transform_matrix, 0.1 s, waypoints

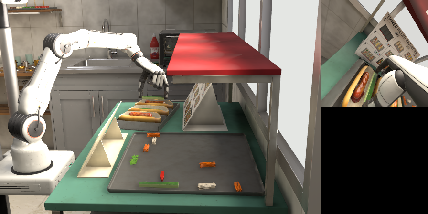R 534 434 87, -4 -17 -98, 98 -20 0, 78, tips 21 -2 177, 21 131 179, 9 64 90, -14 60 80, -31 60 72. Base. Camera 720 -1406 540, -8 96 -27, 100 8 -2
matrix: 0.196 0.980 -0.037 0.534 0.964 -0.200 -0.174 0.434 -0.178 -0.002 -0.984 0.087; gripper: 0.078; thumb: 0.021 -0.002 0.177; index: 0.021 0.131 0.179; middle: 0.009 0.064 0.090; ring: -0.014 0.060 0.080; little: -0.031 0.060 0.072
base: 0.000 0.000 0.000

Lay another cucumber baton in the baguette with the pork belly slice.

matrix: 0.201 0.979 -0.037 0.532 0.964 -0.205 -0.169 0.434 -0.174 -0.002 -0.985 0.073; gripper: 0.063; thumb: 0.021 0.004 0.178; index: 0.021 0.125 0.179; little: -0.030 0.059 0.073
